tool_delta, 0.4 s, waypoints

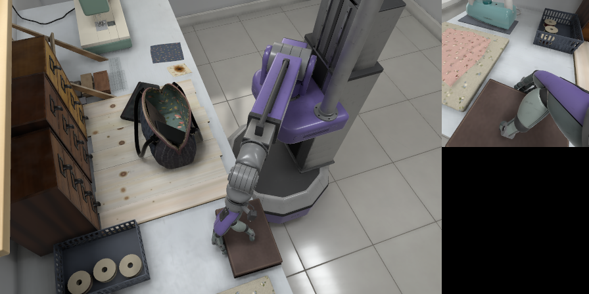R 45 974 292, 43 84 -34, -89 34 -29, 77, tips 15 1 122, 21 93 122, 4 94 123, -12 95 120, -28 94 102. Camera 1016, 0 84 55, 100 0 0

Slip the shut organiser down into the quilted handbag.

R492458506501500500501t500500500i500500500m500498500r500499500l500500500
